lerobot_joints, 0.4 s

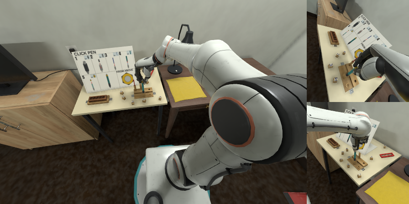R joints -6 -4 112 26 55 -78, 557 180 153, 3 9 -100, 66 75 9, 2, tips 22 57 176, 34 82 177, 9 80 177, -14 61 79, -32 60 72. Torso joints 305. Base. Camera 16 151 605, 62 -5 -78, -7 -100 0
{"j1.pos": -6.0, "j2.pos": -3.7, "j3.pos": 111.8, "j4.pos": 25.8, "j5.pos": 54.8, "j6.pos": -78.2, "grip.pos": 1, "thumb_x.pos": 22.3, "thumb_y.pos": 57.5, "thumb_z.pos": 176.0, "index_x.pos": 33.8, "index_y.pos": 81.7, "index_z.pos": 177.4, "middle_x.pos": 8.8, "middle_y.pos": 79.5, "middle_z.pos": 176.7, "ring_x.pos": -14.3, "ring_y.pos": 60.8, "ring_z.pos": 79.3, "little_x.pos": -31.5, "little_y.pos": 59.6, "little_z.pos": 71.9, "t1.pos": 305.0, "forward.pos": 0.0, "left.pos": 0.0, "turn_left.pos": 0.0}

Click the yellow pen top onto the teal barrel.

{"j1.pos": -6.0, "j2.pos": -3.4, "j3.pos": 112.4, "j4.pos": 26.6, "j5.pos": 54.0, "j6.pos": -78.6, "grip.pos": 0, "thumb_x.pos": 23.5, "thumb_y.pos": 66.5, "thumb_z.pos": 173.0, "index_x.pos": 32.0, "index_y.pos": 74.6, "index_z.pos": 175.0, "middle_x.pos": 8.8, "middle_y.pos": 77.3, "middle_z.pos": 175.7, "ring_x.pos": -14.4, "ring_y.pos": 61.2, "ring_z.pos": 78.9, "little_x.pos": -31.0, "little_y.pos": 59.5, "little_z.pos": 71.9, "t1.pos": 305.0, "forward.pos": 0.2, "left.pos": 0.0, "turn_left.pos": 0.0}
